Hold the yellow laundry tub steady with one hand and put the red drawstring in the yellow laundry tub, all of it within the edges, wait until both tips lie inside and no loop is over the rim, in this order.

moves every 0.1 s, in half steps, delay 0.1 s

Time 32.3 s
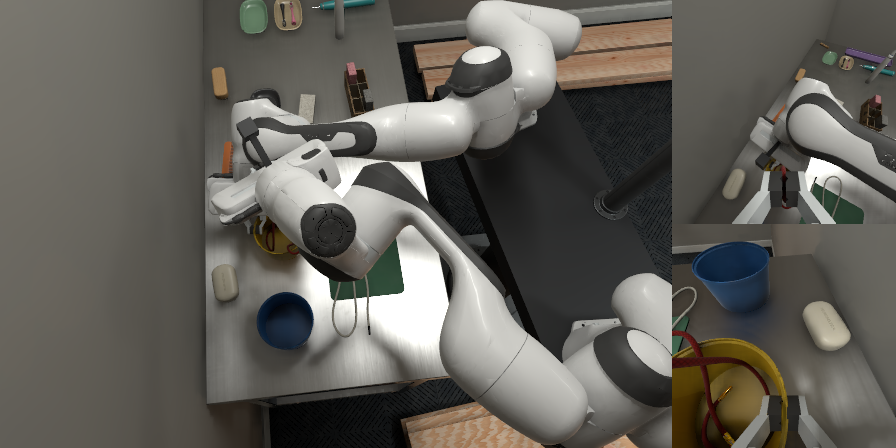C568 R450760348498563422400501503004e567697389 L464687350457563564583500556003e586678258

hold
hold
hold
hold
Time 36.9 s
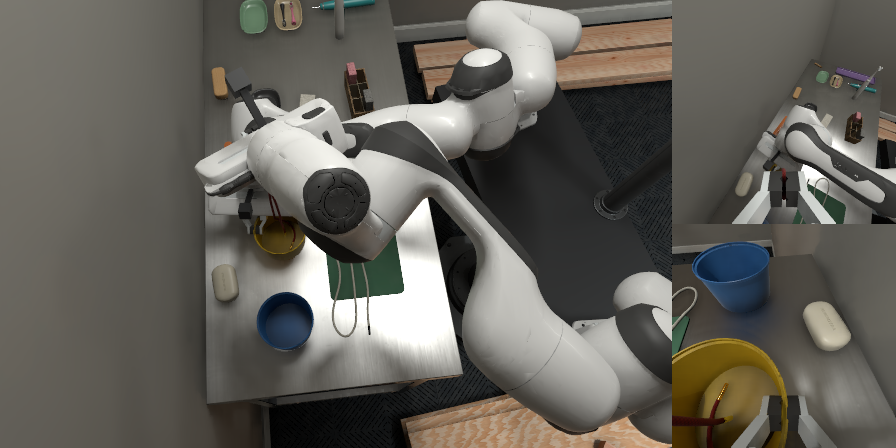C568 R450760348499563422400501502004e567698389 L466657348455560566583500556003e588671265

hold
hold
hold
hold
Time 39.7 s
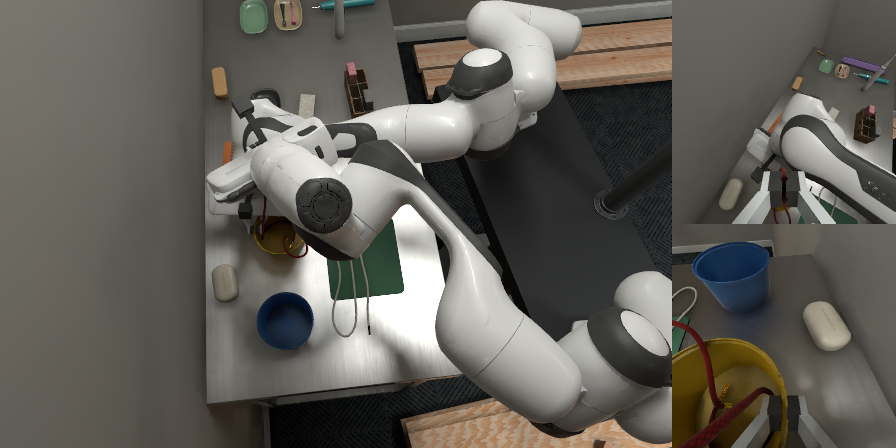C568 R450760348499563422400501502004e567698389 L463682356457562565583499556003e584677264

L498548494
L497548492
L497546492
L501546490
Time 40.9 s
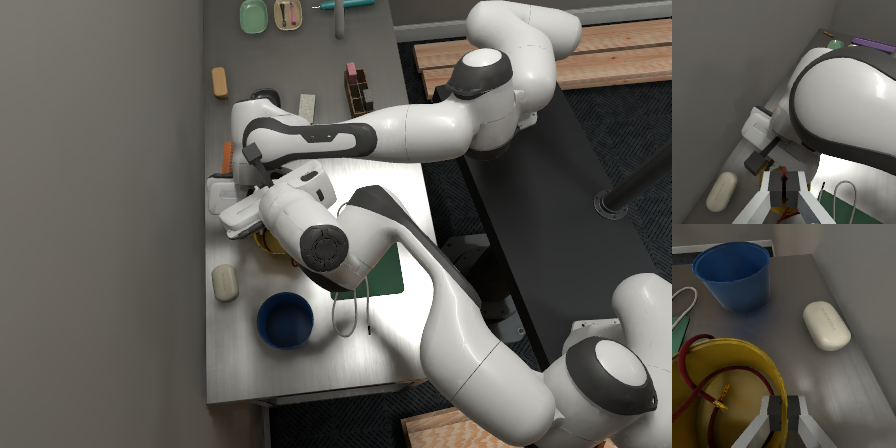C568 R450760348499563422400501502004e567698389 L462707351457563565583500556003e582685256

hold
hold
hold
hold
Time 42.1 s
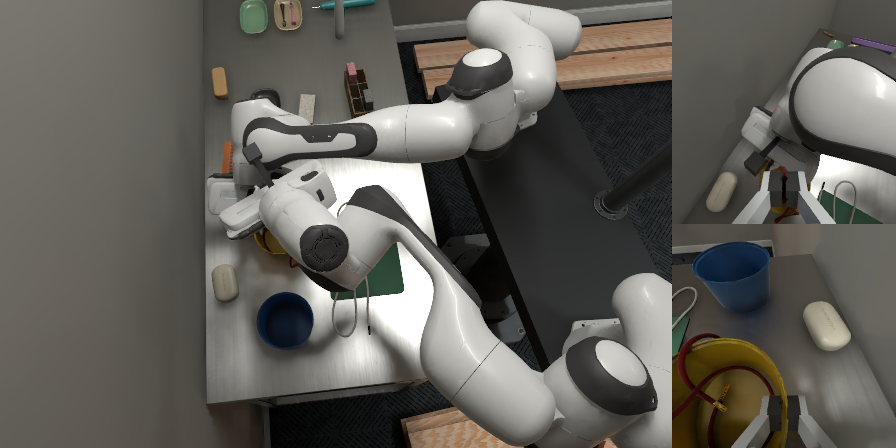C568 R450760348499563422400501502004e567698389 L462707351457563565583500556003e582685256

hold
hold
hold
hold
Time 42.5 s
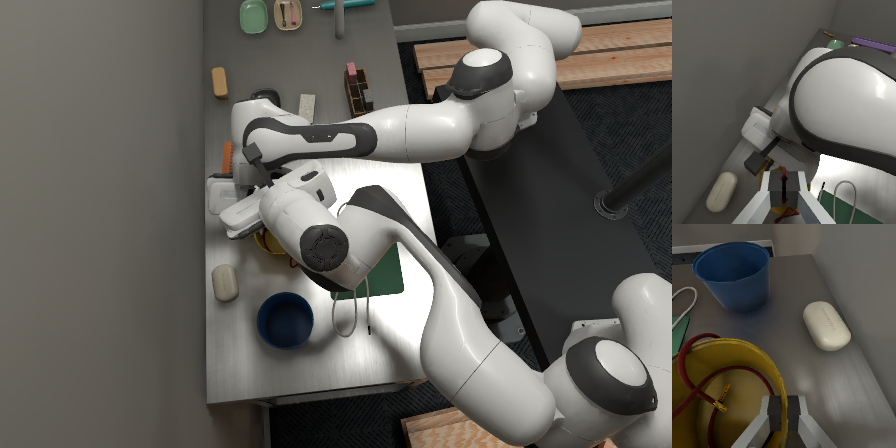C568 R450760348499563422400501502004e567698389 L462707351457563565583500556003e582685256

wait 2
L502484499
L502466499
L502444496
L502432496503500501500
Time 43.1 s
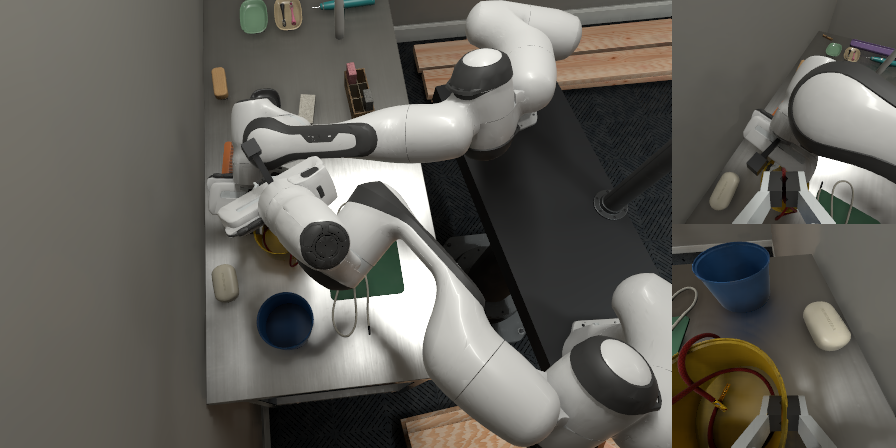C568 R450760348499563422400501502004e567698389 L463702351457563565583500556003e582684256

L505420492
L505418490501500502500
L505418490
L507420488501500502500
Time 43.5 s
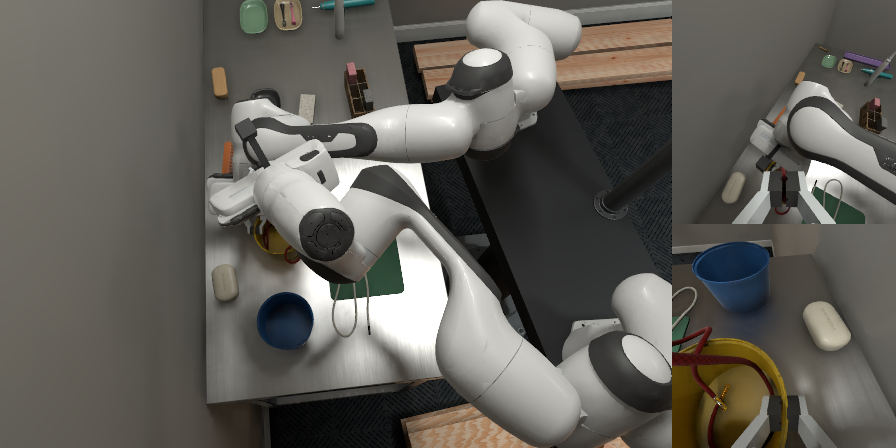C568 R450760348499563422400501502004e567698389 L464682349456561566583500555003e585678258

L509422487
L510426482
L510438482
L510448482503500501500
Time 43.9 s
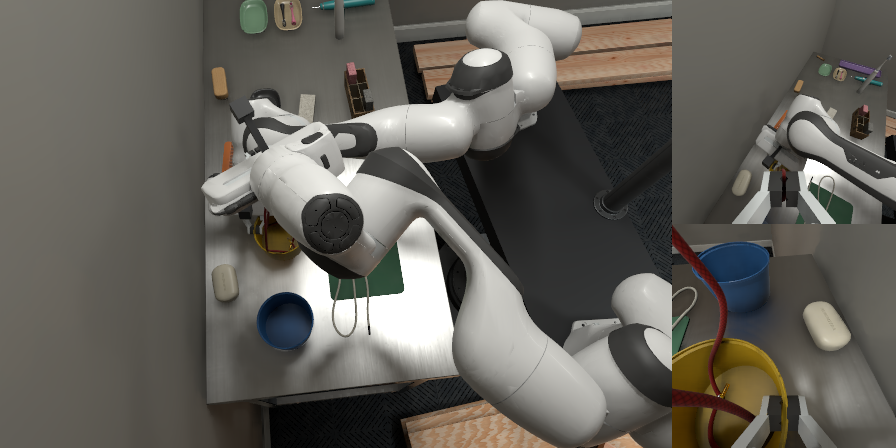C568 R450760348499563422400501503004e567698389 L466667346456561566583500555003e587675259

L510458482
L508466483500500500500
L507476486
L505486490
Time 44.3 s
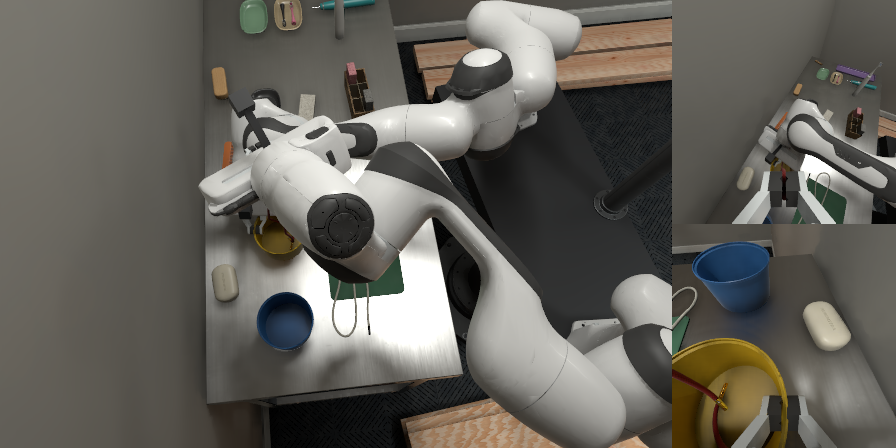C568 R450760348499563422400501503004e567698389 L468658342456560566583500556003e590672259

L503494493
hold
hold
L500500500
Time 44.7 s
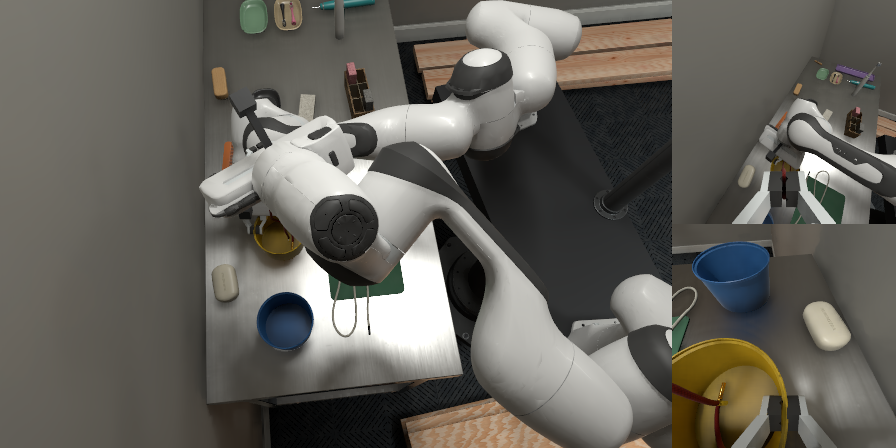C568 R450760348499563422400501503004e567698389 L468657341456560566583500556003e590671258

hold
hold
hold
hold
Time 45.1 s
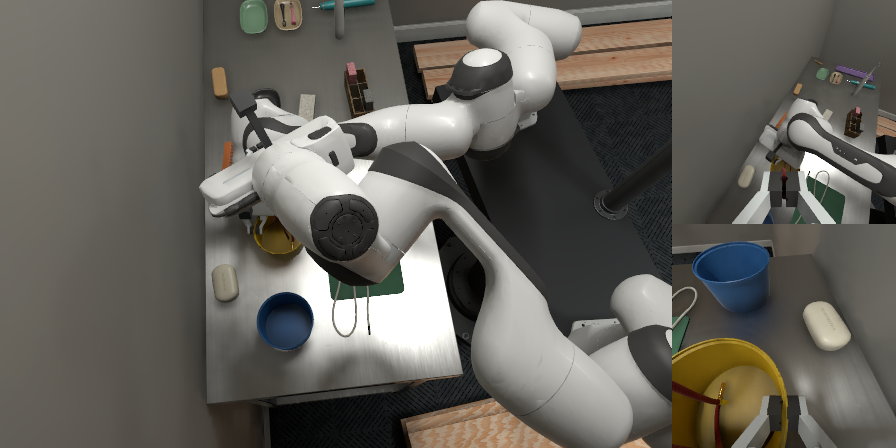C568 R450760348499563422400501502004e567698389 L468657341456560566583500556003e590671258

hold
hold
hold
hold
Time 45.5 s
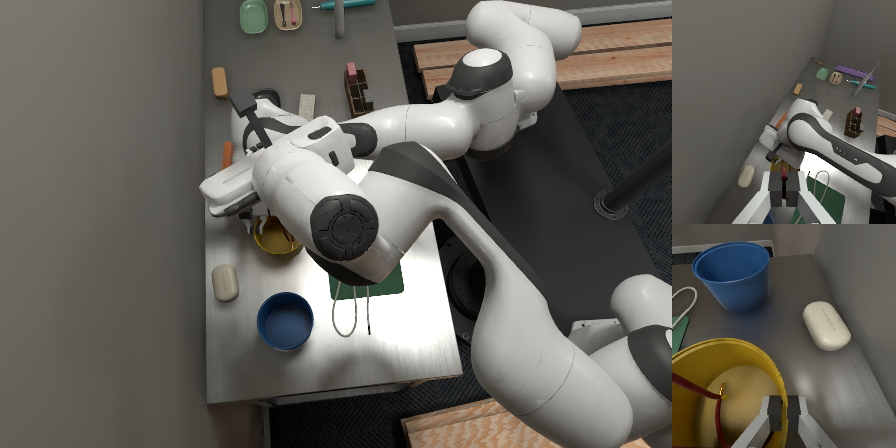C568 R450760348499563422400501502004e567698389 L468657341456560566583500556003e590671258

hold
hold
hold
hold
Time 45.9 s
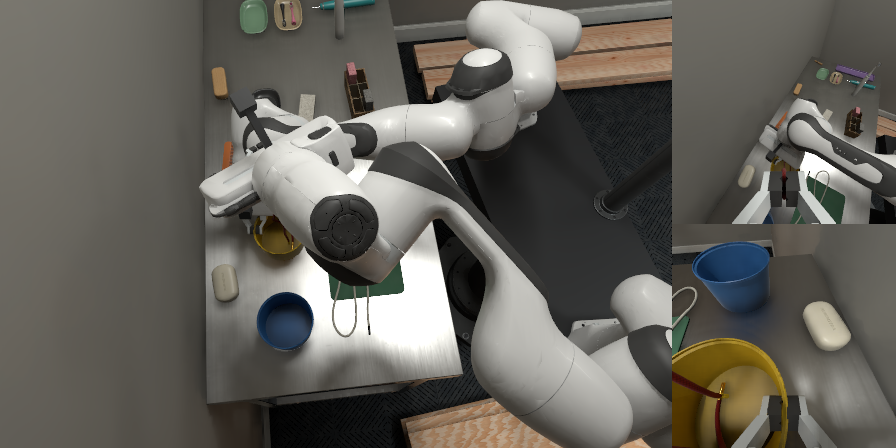C568 R450760348499563422400501502004e567698389 L468657341456560566583500556003e590671258

hold
hold
hold
hold
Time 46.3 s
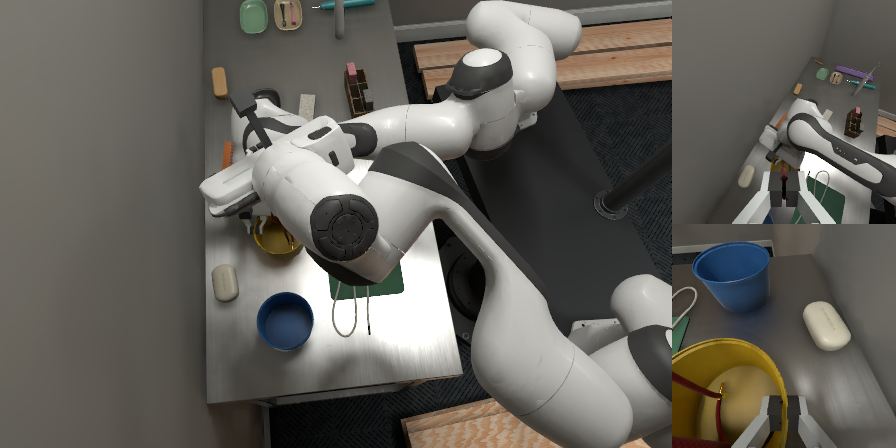C568 R450760348499563422400501502004e567698389 L468657341456560566583500556003e590671258

hold
hold
hold
hold
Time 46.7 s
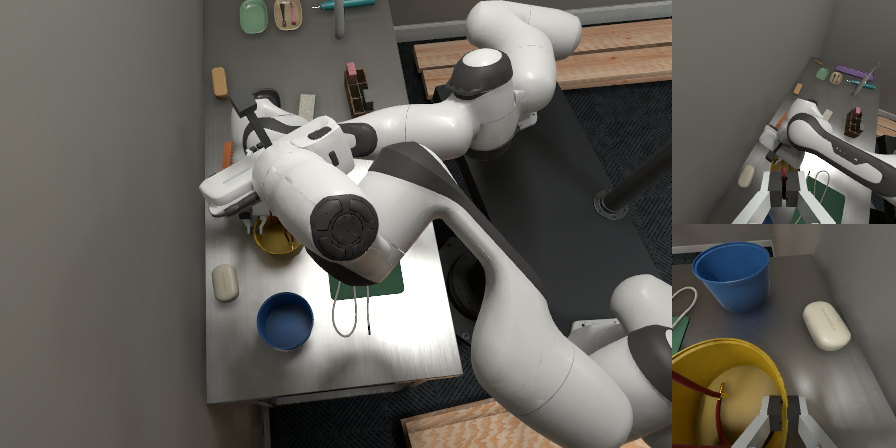C568 R450760348499563422400501502004e567698389 L468657341456560566583500556003e590671258

hold
hold
hold
hold
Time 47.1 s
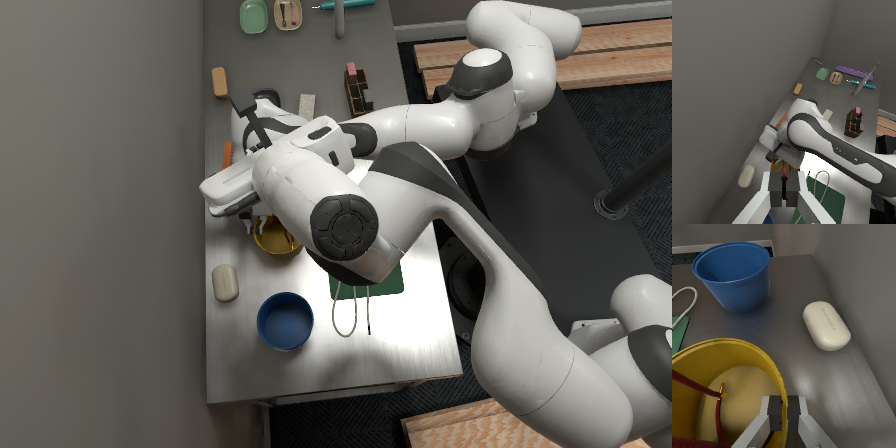C568 R450760348499563422400501502004e567698389 L468657341456560566583500556003e590671258

hold
hold
hold
L492500510
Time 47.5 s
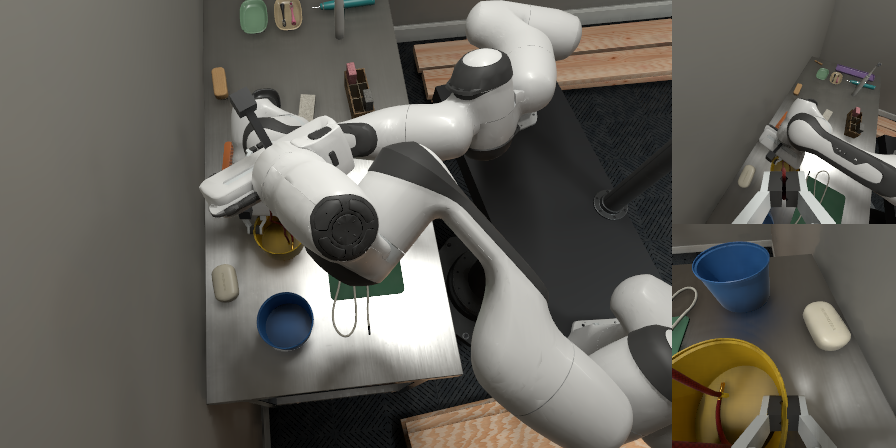C568 R450760348499563422400501502004e567698389 L468657341456560566583500556003e590671258

L482500521
L472500537
L464500544
L459502550
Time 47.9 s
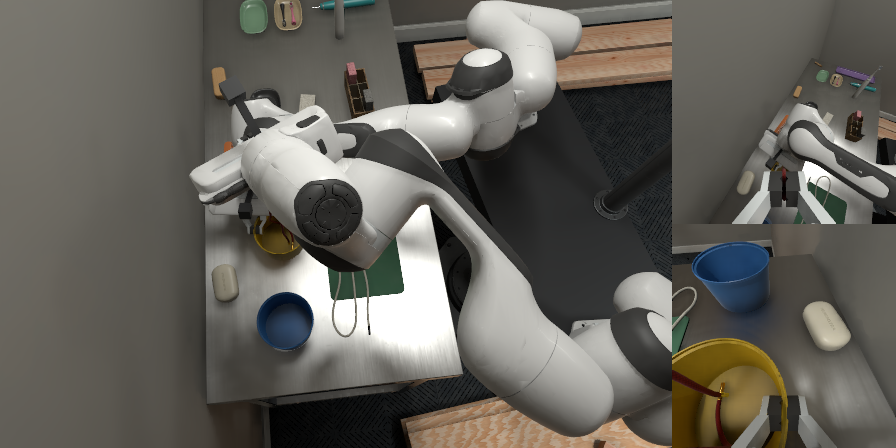C568 R450760348499563422400501502004e567698389 L464657347456560567583499555003e587673264

L460502549
L470502538
L480502525
L494510506
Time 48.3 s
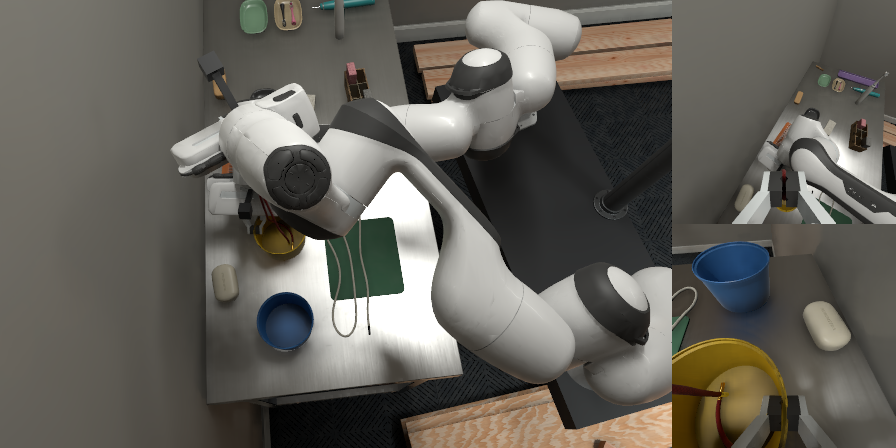C568 R450760348499563422400501503004e567698389 L457658356456560567583500555003e580678281

L506522498
L515530490
L520540490
L520546487
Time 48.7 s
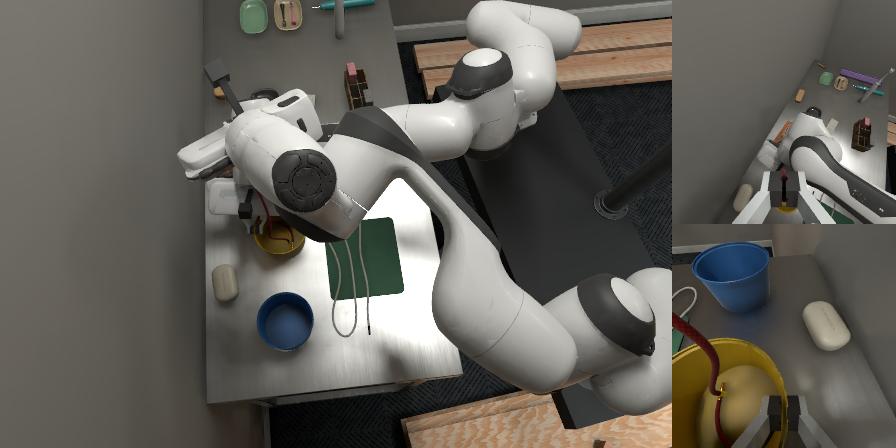C568 R450760348498563422400501503004e567698389 L459664355455560566583500556003e582677273

L519548488
L516548492
L513548491
L507548493
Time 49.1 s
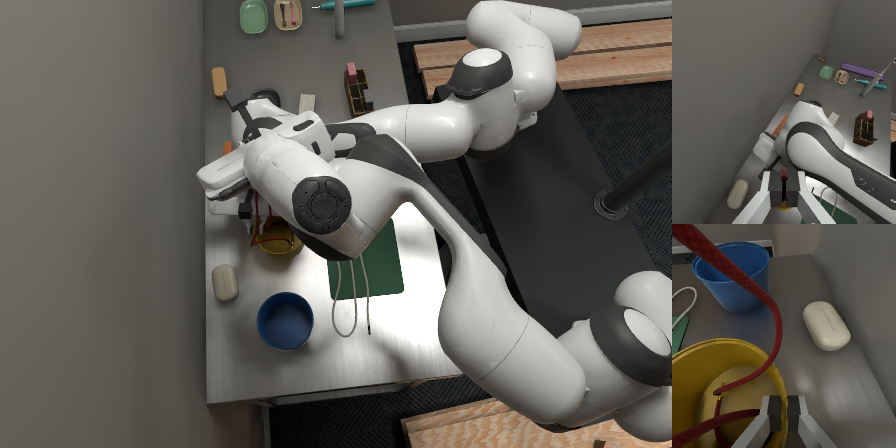C568 R450760348499563422400501502004e567698389 L462674354455560566583500556003e584677265

L504546495e498516475
L502542496
L500534496
L499524498
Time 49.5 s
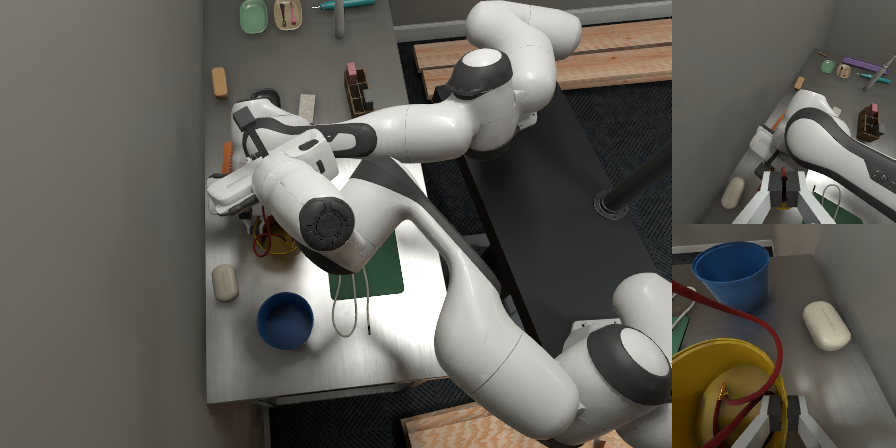C568 R450760348499563422400501502004e567698389 L463683352456560566583500556003e584679260

L500518500
L500510500
hold
L500500500
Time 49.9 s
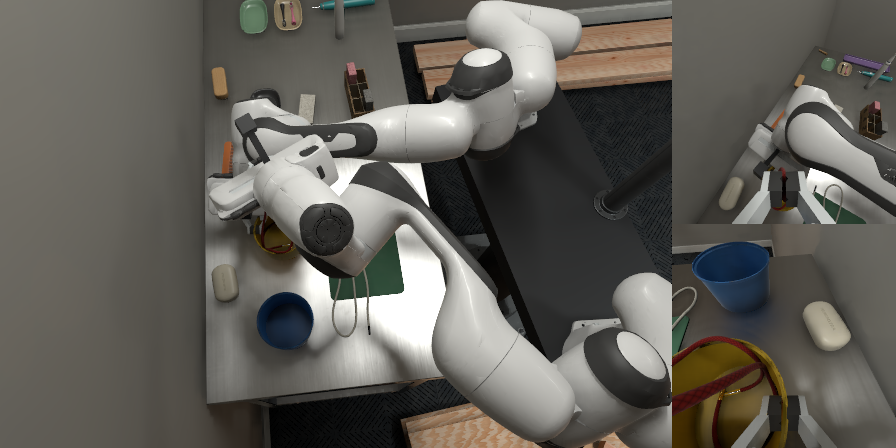C568 R450760348499563422400501503004e567698389 L463687352456560566583500556003e584680259

hold
hold
hold
hold
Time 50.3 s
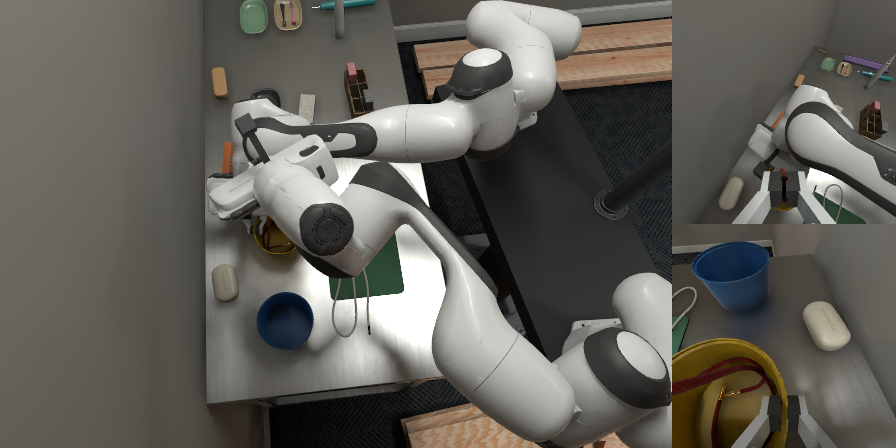C568 R450760348499563422400501503004e567698389 L463687352456560566583500556003e584680259

hold
hold
hold
hold
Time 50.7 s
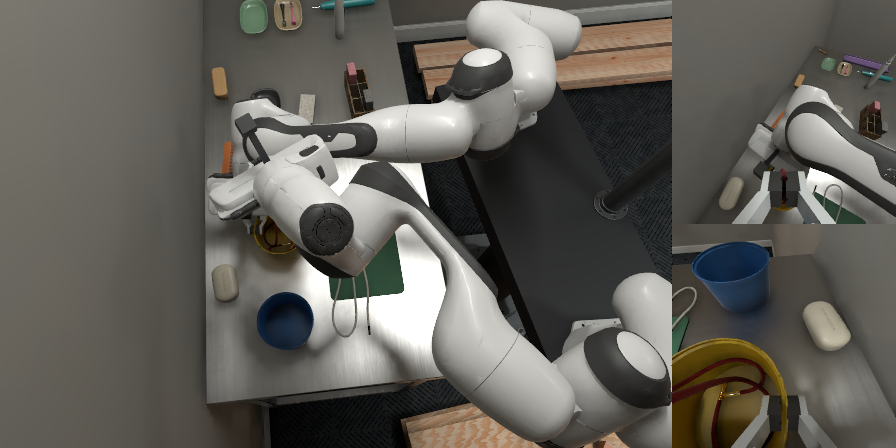C568 R450760348499563422400501503004e567698389 L463686352456560566583500556003e584680259

hold
hold
hold
hold
